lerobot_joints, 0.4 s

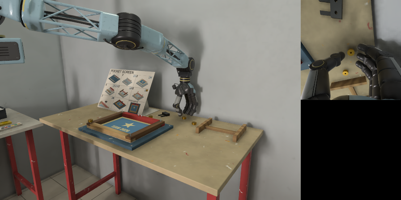R joints 19 98 66 44 102 -69 -158, 947 14 45, -1 0 -100, 100 4 -1, 34, tips 0 -30 175, 30 27 178, 0 28 178, -30 27 178. Torso joints 789. Camera 169 -948 433, 48 84 -25, 86 -50 -2
{"j1.pos": 18.9, "j2.pos": 97.7, "j3.pos": 66.5, "j4.pos": 43.7, "j5.pos": 102.0, "j6.pos": -68.9, "j7.pos": -158.4, "grip.pos": 22, "thumb_x.pos": 0.0, "thumb_y.pos": -29.6, "thumb_z.pos": 175.3, "index_x.pos": 30.3, "index_y.pos": 27.2, "index_z.pos": 177.9, "middle_x.pos": 0.0, "middle_y.pos": 27.9, "middle_z.pos": 178.0, "ring_x.pos": -30.3, "ring_y.pos": 27.4, "ring_z.pos": 177.9, "t1.pos": 788.7}

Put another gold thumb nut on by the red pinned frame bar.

{"j1.pos": 18.9, "j2.pos": 97.9, "j3.pos": 66.3, "j4.pos": 43.7, "j5.pos": 101.8, "j6.pos": -68.4, "j7.pos": -158.3, "grip.pos": 23, "thumb_x.pos": 0.0, "thumb_y.pos": -29.6, "thumb_z.pos": 175.2, "index_x.pos": 30.3, "index_y.pos": 27.4, "index_z.pos": 177.9, "middle_x.pos": 0.0, "middle_y.pos": 27.6, "middle_z.pos": 178.0, "ring_x.pos": -30.3, "ring_y.pos": 27.6, "ring_z.pos": 177.9, "t1.pos": 788.7}
